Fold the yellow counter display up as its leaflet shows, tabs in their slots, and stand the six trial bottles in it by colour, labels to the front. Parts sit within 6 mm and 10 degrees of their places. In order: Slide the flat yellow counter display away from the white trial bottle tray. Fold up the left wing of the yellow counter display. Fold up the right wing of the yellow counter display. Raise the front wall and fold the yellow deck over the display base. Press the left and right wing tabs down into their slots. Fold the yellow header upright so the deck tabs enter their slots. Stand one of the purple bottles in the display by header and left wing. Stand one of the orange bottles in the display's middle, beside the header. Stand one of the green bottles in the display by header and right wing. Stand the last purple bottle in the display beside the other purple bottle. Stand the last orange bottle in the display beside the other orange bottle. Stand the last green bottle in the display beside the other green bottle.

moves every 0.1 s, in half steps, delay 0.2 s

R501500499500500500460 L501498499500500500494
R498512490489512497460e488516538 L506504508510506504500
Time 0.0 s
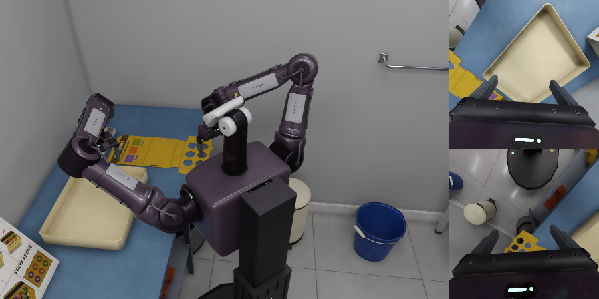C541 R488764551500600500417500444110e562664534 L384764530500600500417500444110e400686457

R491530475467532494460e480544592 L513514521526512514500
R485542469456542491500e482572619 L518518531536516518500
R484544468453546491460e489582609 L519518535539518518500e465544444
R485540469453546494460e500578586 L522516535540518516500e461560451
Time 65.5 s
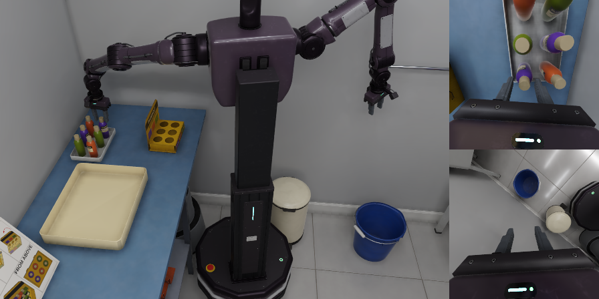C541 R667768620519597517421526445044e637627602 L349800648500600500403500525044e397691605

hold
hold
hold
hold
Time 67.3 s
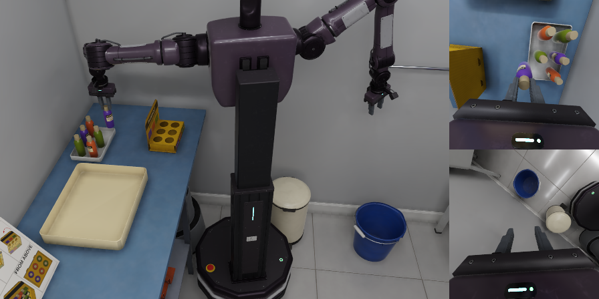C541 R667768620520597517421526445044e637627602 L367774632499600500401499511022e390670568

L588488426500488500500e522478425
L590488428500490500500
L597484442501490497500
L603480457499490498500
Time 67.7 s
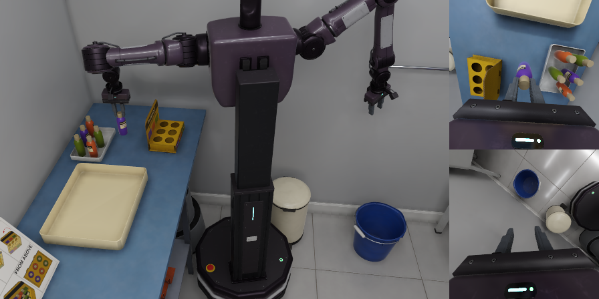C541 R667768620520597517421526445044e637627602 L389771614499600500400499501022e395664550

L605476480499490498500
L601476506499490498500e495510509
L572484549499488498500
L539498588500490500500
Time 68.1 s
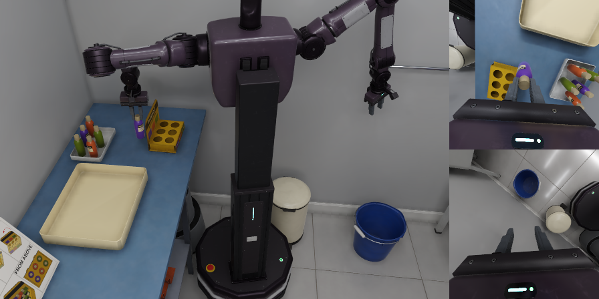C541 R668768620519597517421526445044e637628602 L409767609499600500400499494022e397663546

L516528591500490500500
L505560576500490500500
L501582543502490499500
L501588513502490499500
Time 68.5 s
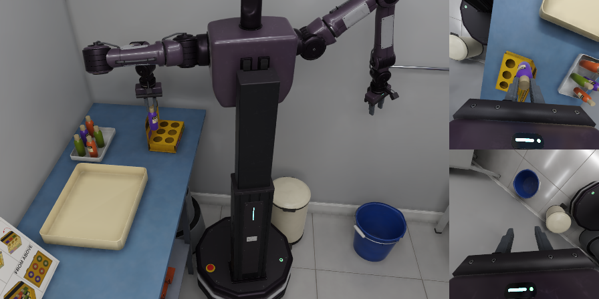C541 R667768621519597517421525445044e637628602 L417772628499600499401499485022e390671568

L500558496
L499520494503498501500
L498500496500498500500
L499498498
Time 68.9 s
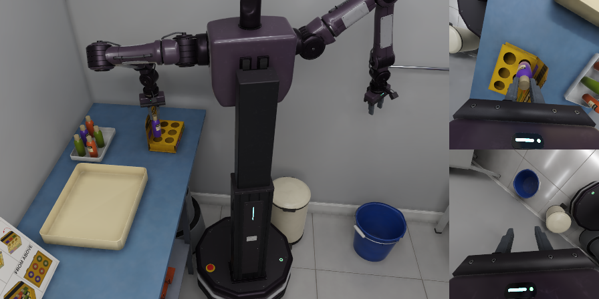C541 R667768620519597517421526445044e637627602 L418785630500600500402500480022e390674575

hold
hold
hold
hold
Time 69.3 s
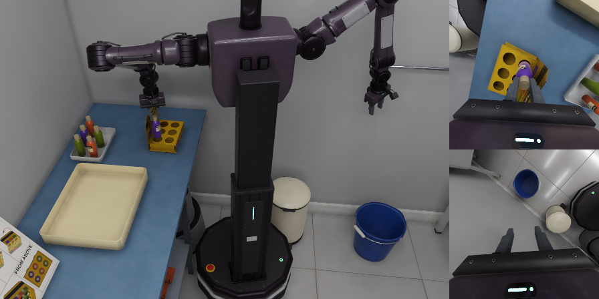C541 R668768621519597517421526445044e637628602 L418785630500600500402500480022e390675575

L498498496
hold
hold
L499510498
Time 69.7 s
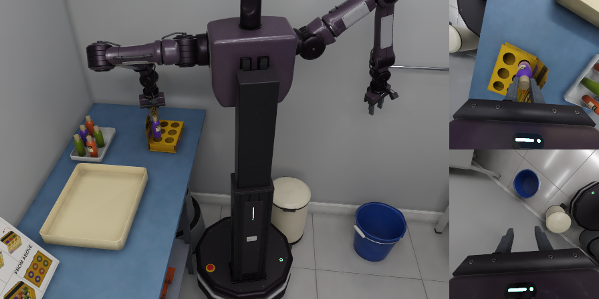C541 R668768620519597517421526445044e637628602 L418785630500600500402500480022e390674575

L500520500502500499500
L500524500
L499526498
L499528498
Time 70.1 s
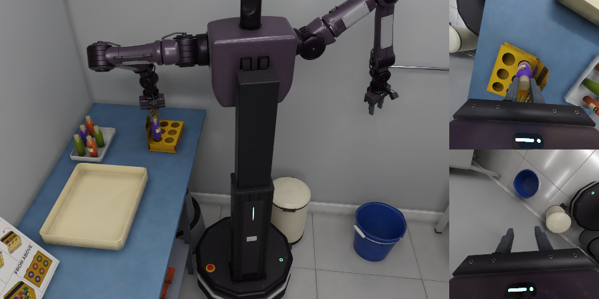C541 R668768620519597517421526445044e637628602 L418788630500600500402500480022e390676576

L499528498
L501528497
L499526498
L499524498
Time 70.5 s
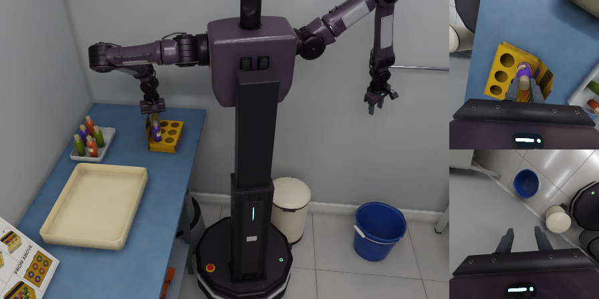C541 R668768620519597517421526445044e637628602 L417795630500600500402500480022e390678580

L499520498500500500510
L501510497500500500508
hold
hold
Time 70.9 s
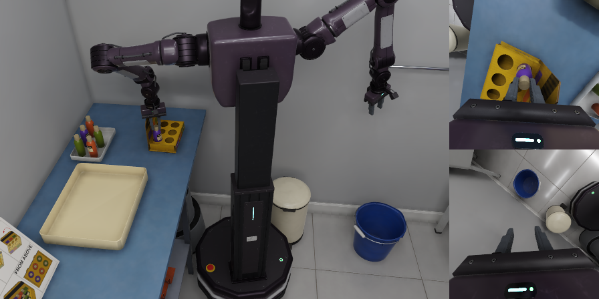C541 R668768620519597517421526445044e637628602 L417800630500600500402500480022e390680582

hold
hold
hold
hold
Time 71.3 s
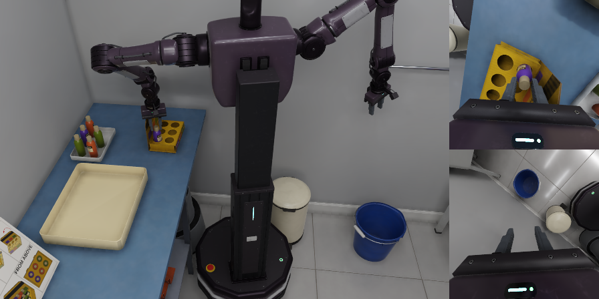C541 R668768620519597517421526445044e637628602 L418800630500600500402500480030e390680582

L505454498
L511408495500506500500
L510394493500532500500
L501402493500560500500
L466434487500572500500
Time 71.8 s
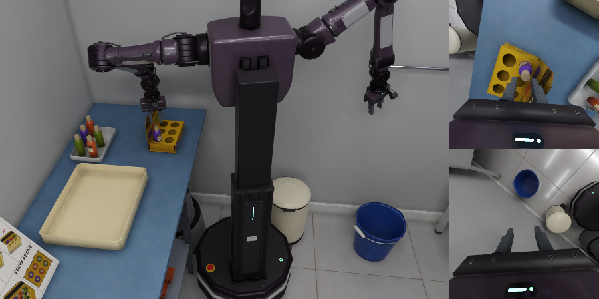C541 R668768620519597517421526445044e637628602 L419784630500600500400500490030e390674574

L426472480500574500514
L404500476500574500500e507486456
L399514474500574500500e505492467
L397518473500574500500e504494479
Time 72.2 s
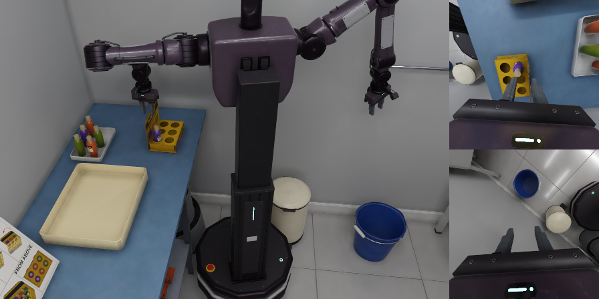C541 R668768620519597517421526445044e637628602 L403777625500600500414500551030e391669564

L397520475501574502500
L401520474501576502500
L402518475501576502500
L400518476501574502500
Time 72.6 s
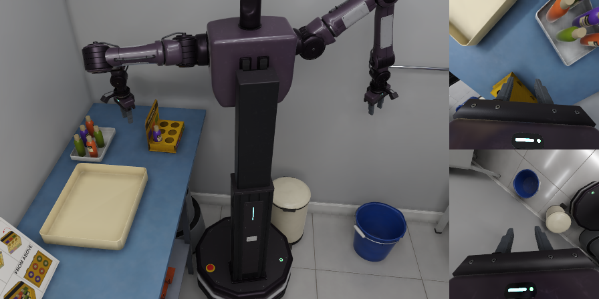C541 R667768620519597517421526445044e637628602 L383781621501600500449500586044e392668561

L402520475501574502500
L401520474501574502500
L400518476501574502500
L400518476501574502500
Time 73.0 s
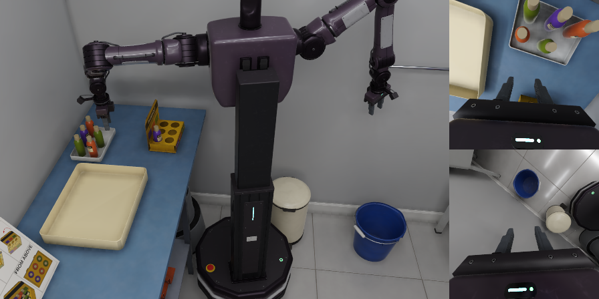C541 R667768620519597517421526445044e637628602 L361786615500600500504500600044e391669565

L409518477501570502500
L445510485499542503500
L482500495499514503500
hold
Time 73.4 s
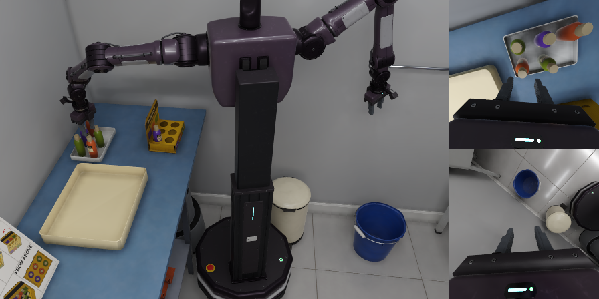C541 R667768621520597517421526445044e637628602 L342789611500600500549500587044e390675573

L503496497
hold
hold
L502520499
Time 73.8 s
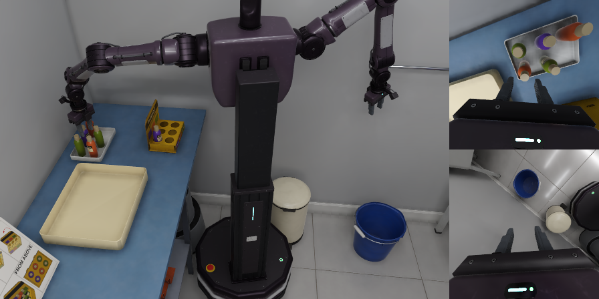C541 R667768620519597517421526445044e637628602 L342789611500600500550500587044e390674573

L504542498
L505550498
L505544498
L505524498
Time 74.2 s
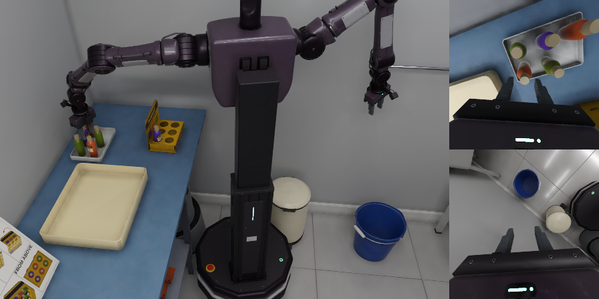C541 R667768620520597517421526445044e637628602 L342797611500600500550500587044e390678577

L504506498500500500500
L501498497
L501498497500500500466
hold
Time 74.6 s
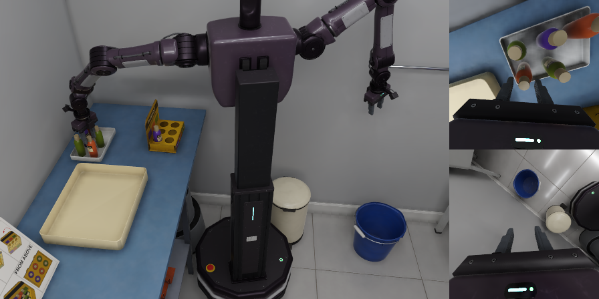C541 R667768620520597517421526445044e637628602 L343800611500600500550500587044e390680579

hold
hold
hold
hold
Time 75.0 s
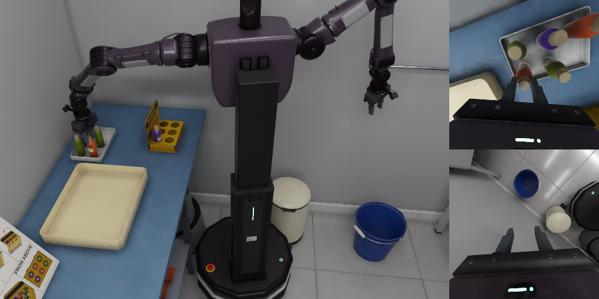C541 R667768620520597517421526445044e637628602 L343800611500600500550500587022e390680579

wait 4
L502496499
hold
hold
hold
L504446498500478500500
L513400499500456500500
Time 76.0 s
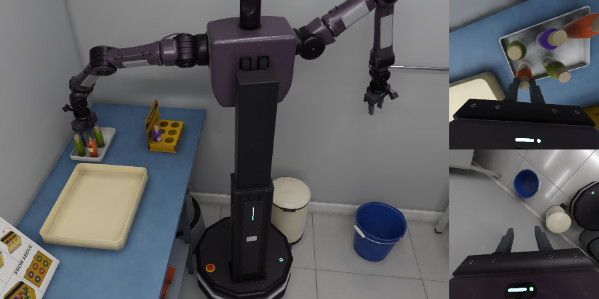C541 R667768620520597517421526445044e637628602 L343800611500600500550500587022e390680579

L551410493502448499500
L594448491502448499500e509456426
L616476491500448500500e514472437
L622494494499448498500e512480453
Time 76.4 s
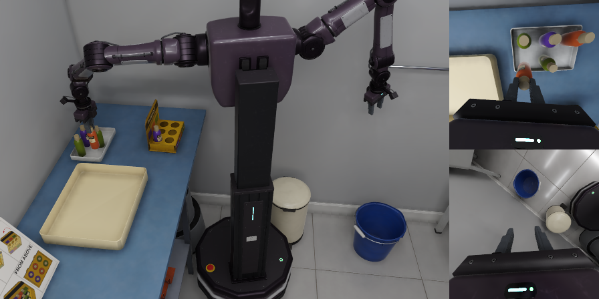C541 R667768620520597517421526445044e637627602 L357783610499600501510500600022e391668564

L623502492499448498500e511484465
L621502493501448497500e510490469
L622502490501448497500e508494479
L624502489499450498500e504498489
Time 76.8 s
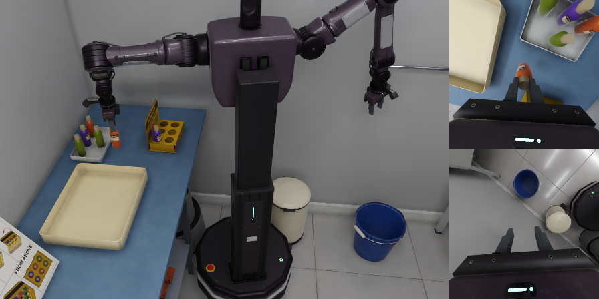C541 R667768621519597517421526445044e637628602 L384783609500600500470500595022e394665554

L622502490500450500500e501502497
L621502493500448500500e497508508
L620502495499448498500e492514521
L616502506501448497500e486520539
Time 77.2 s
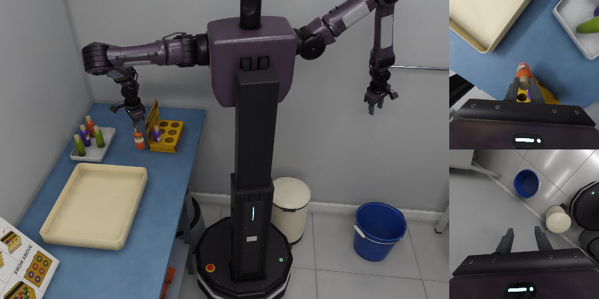C541 R668768620520597517421526445044e637628602 L408784608499600500439500580022e394665554

L595502541502448499500e479536571
L568500580499448498500
L544500605499448498500
L526500615500448500500
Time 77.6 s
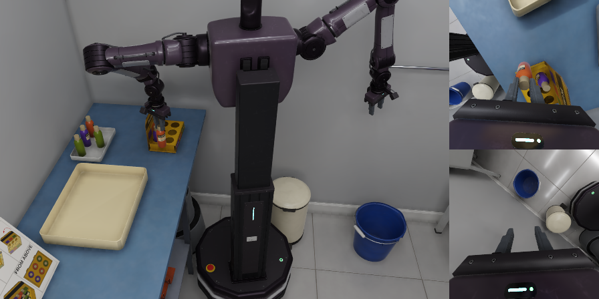C541 R668768620519597517421526445044e637628602 L429784617500600500413500550022e390672569

L510498613500448500500
L490496601502448499500
L449498562502448499500
L417498525502452499500
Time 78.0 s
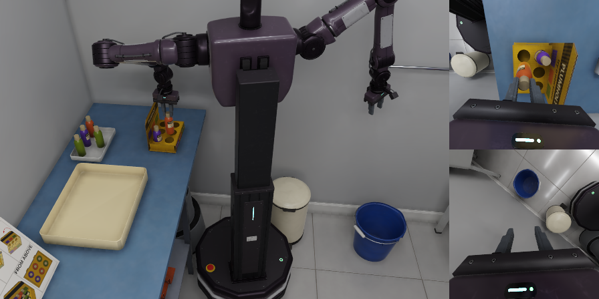C541 R668768621519597517421525445044e637628602 L432785642500600500401500512022e391680590

L437498501500472500500
L477498497500490500500
hold
hold
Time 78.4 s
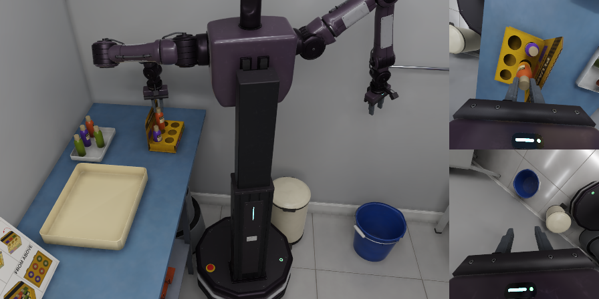C541 R667768620520597517421526445044e637627602 L420784645501600500401501489022e390679588

hold
hold
L498510495501500502500e501498508
L495524493e501498513
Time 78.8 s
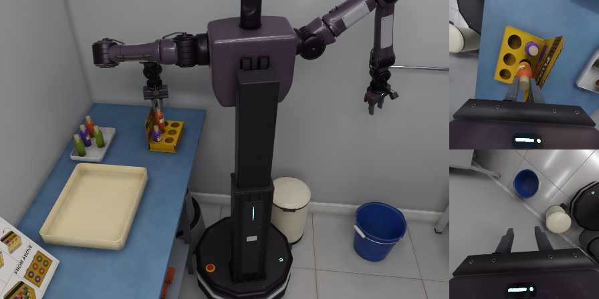C541 R668768621519597517421525445044e637628602 L420785645501600500401500489022e390679588

L497528497e502504514
L499528498e503512512
L500528500
L501528497
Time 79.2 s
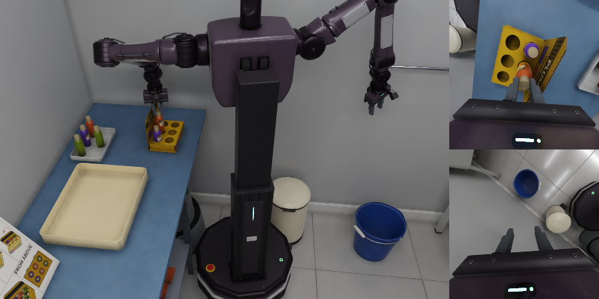C541 R668768620519597517421526445044e637628602 L419792645500600500401500488022e391680590

L501528497
L498526496
L499522498
L501518497500500500510
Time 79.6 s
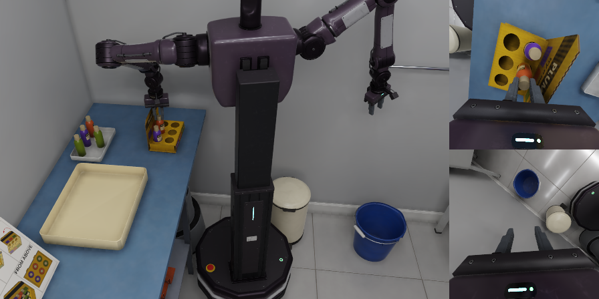C541 R668768620519597517421526445044e637628602 L419798645500600500401500488022e392682593

L498510496500500500508
L499502498
hold
hold
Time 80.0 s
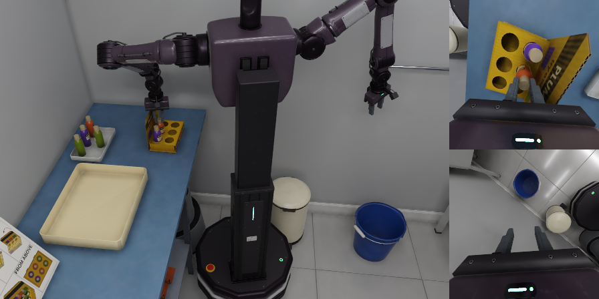C541 R668768620519597517421526445044e637628602 L420800645500600500401500489032e392683594

hold
hold
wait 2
L505446498
L512394497500502500500
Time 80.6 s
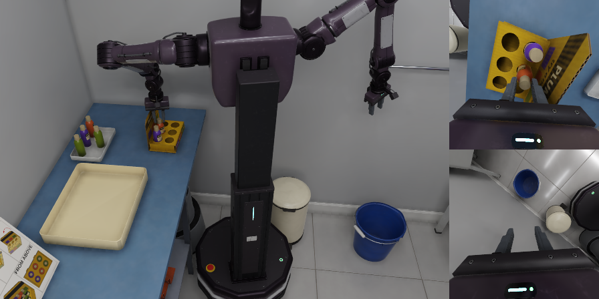C541 R668768620519597517421526445044e637628602 L420800645500600500401500488030e392683594

L513376494500508500500
L505382491500516500500
L466418487500518500500
L422462482498520501514
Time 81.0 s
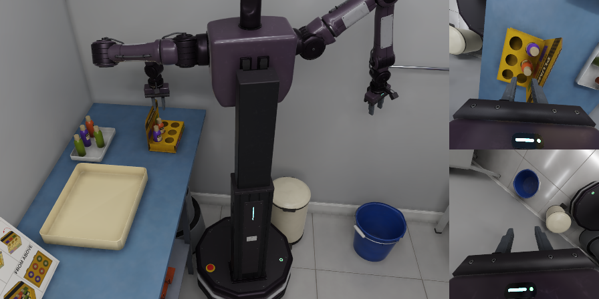C541 R668768620519597517421526445044e637628602 L422775644500600501400500495030e390676584

L394498477498520501500
L382522475500518500500
L380532476500518500500
L383534477500520500500
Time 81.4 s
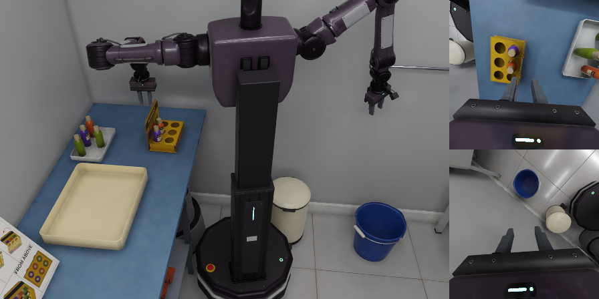C541 R668768620519597517421526445044e637628602 L401773640500600500400500510044e390673574

L385532476500520500500
L384530474501518502500
L385532476501518502500
L385532476501520502500
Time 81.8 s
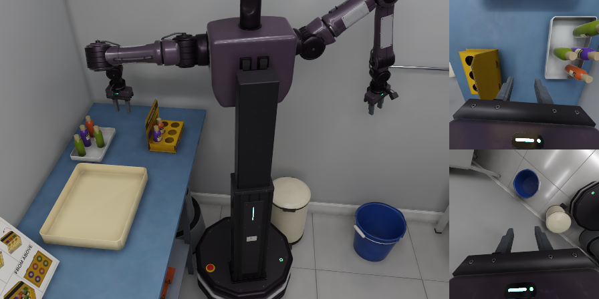C541 R667768620519597517421526445044e637628602 L375781635500600500403500524044e390673573

L385532476501520502500
L392528478501518502500e500520555
L435516487501510502500
hold
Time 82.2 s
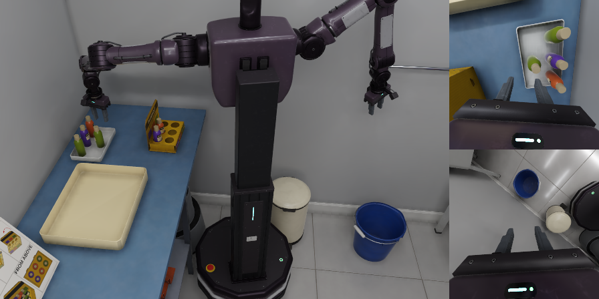C541 R667768620519597517421526445044e637627602 L349788630500600500408500538044e390677582

hold
hold
L501496497
hold
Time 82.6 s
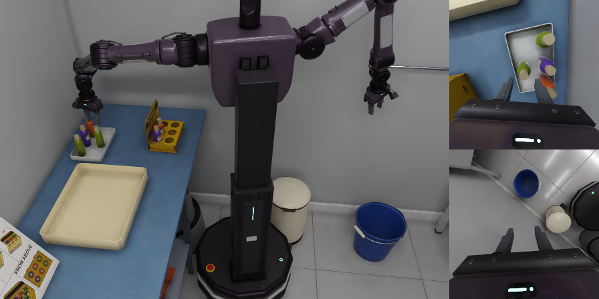C541 R667768620519597517421526445044e637628602 L347789630500600501408499539044e390678584

L500512500
L502534499
L502548499499500498500
L501550497
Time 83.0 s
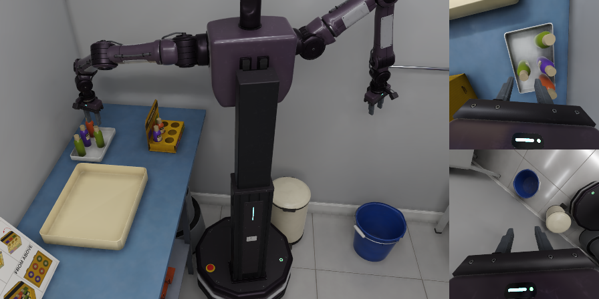C541 R667768620520597517421526445044e637628602 L347792630500600501408499539044e390679586

L502536499
L501514497
L501500497
hold
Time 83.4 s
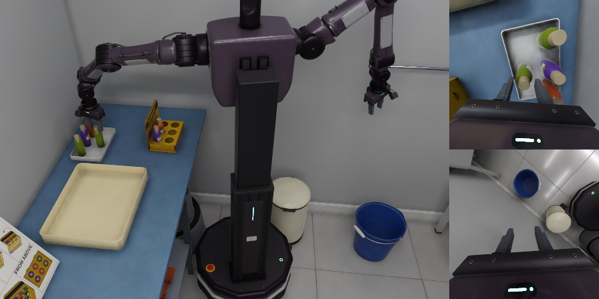C541 R667768621520597517421526445044e637627602 L346800630500600500408500539044e392684591

L502498499498500501466
hold
hold
L501498497
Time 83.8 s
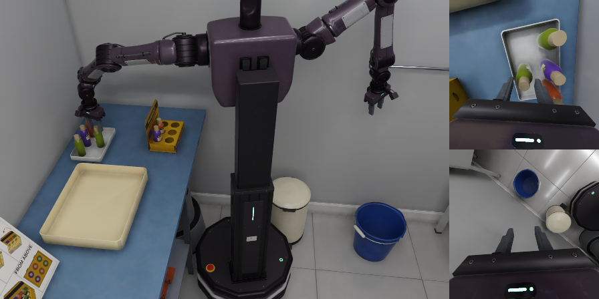C541 R667768620520597517421526445044e637627602 L347800630500600499408500539044e392684591

hold
hold
hold
hold
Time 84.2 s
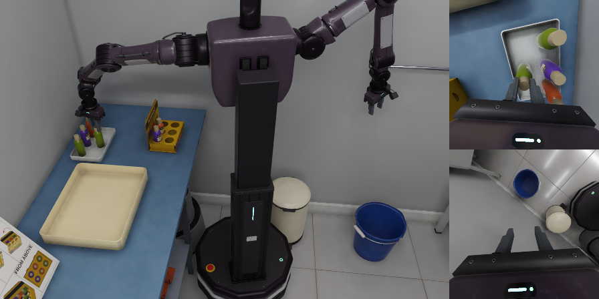C541 R667768620520597517421526445044e637627602 L346800630500600499408500539022e392684591

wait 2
L503444501502534499500
L510398509502566499500
L540412532500576500500
L571450563500578500500
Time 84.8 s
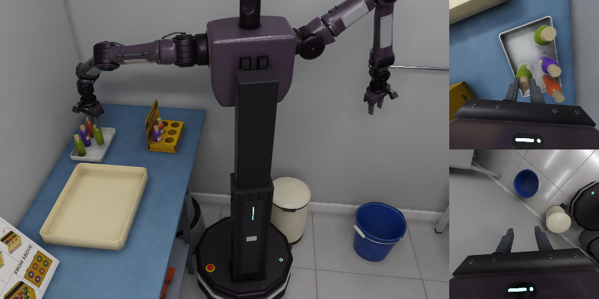C541 R667768620520597517421526445044e637627602 L348787632500600500425500566022e390678585

L586478582500578500500
L591496587500576500500
L591502589500576500500e508500558
L592502584500576500500
